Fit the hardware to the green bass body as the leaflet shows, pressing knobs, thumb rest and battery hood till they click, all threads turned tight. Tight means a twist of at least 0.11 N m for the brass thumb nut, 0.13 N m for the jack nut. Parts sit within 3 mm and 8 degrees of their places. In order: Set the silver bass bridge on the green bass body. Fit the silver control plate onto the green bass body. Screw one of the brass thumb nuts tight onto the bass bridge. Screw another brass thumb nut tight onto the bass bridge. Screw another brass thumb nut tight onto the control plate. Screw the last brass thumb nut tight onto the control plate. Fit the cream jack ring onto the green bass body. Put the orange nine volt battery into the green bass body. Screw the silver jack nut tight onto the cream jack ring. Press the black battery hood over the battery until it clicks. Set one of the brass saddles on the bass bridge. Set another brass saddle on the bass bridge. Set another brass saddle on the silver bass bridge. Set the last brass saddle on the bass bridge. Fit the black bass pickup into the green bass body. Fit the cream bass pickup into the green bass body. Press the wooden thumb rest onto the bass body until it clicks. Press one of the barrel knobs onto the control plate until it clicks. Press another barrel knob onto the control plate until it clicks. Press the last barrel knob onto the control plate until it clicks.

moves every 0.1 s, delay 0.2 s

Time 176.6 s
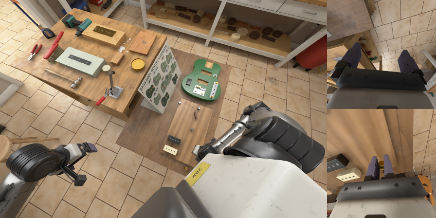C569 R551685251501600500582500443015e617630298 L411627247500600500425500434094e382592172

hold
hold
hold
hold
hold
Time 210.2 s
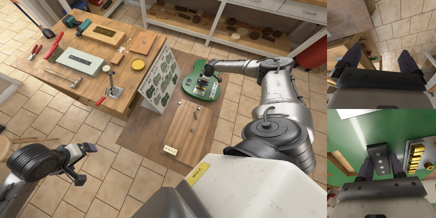C569 R577693384500600500460500408045e612595330 L411627247500600500425500434094e382592172

R482478467500500500505
R475486453
R471494446
R471498444
R471499444
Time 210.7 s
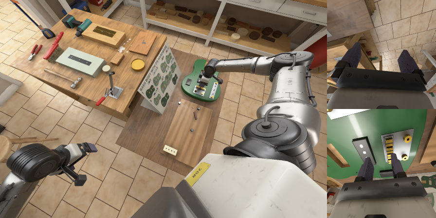C569 R570682371500600500460500408045e618586328 L412627247500600500425500434094e382592172

R470500443
R470500444
R470500444
R470500444
R470500444e485524503
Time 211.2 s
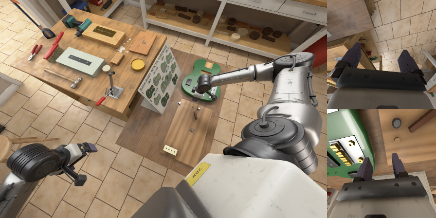C569 R554681341500600500460500408050e619588327 L411627247500600500425500434094e382592172

R471500444499499500500
R471500445
R471500445
R470500444500500500500
R470500444
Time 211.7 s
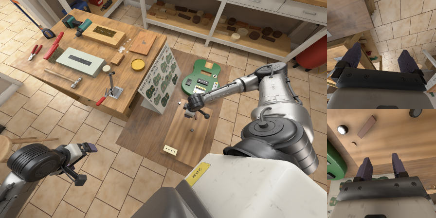C569 R538681311500600500461500408050e611603328 L412627247500600500425500434094e382592172

R470500444
R471500444
R471500445e456545479
R471501445e454542475
R472503448
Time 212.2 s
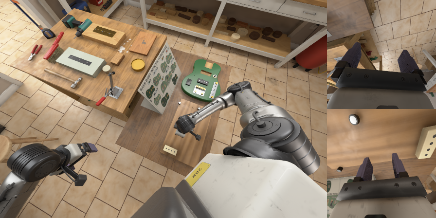C569 R522681280500600500461500408050e592628321 L412627247500600500425500434094e382592172

R475507452
R483512467
R491514482500499500500
R497509495
R500503499
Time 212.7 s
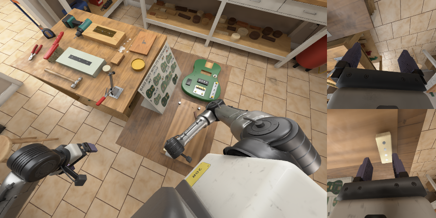C570 R508684255500600500461500408050e572647306 L411627247500600500425500434094e382592172

hold
hold
hold
R500504500
R500508500
R500514500
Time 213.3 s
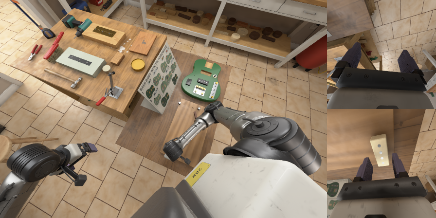C569 R508686253500600500461500408050e571648304 L412627247500600500425500434094e382592172

R500518500
R501516500
R501511500
R500505500500500501500
hold
